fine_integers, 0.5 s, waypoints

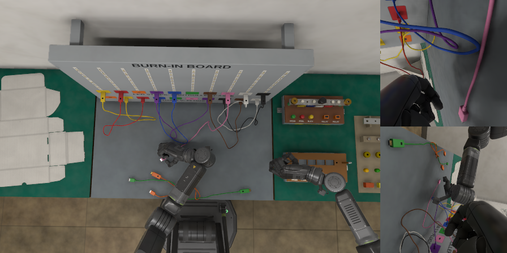R 411 -294 163, 73 34 -59, -43 90 0, 16, tips 17 25 106, 17 69 108, 7 44 74, -10 40 66, -21 39 60. L 397 175 33, -49 65 -58, -80 -60 0, 17, tips 17 -25 107, 17 -69 108, 6 -44 74, -10 -41 66, -22 -39 60. Base. Camera 383 61 1275, 13 -1 -99, 1 -100 1
41110,-29423,16253,-4842,21570,2426,1638,1711,2493,10613,1734,6883,10755,656,4379,7388,-970,4049,6571,-2127,3895,6000,39740,17481,3321,-22216,11069,11362,1665,1683,-2477,10666,1730,-6884,10804,578,-4400,7449,-974,-4054,6619,-2164,-3868,5998,0,0,0

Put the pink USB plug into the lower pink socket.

41128,-29441,16243,-4839,21558,2431,1644,1706,2489,10613,1737,6878,10759,656,4379,7355,-973,4049,6533,-2057,3881,6071,39721,17550,2428,-22305,11048,11386,1695,1677,-2411,10621,1715,-6905,10825,576,-4403,7462,-978,-4056,6549,-2119,-3859,5924,-5,4,-1
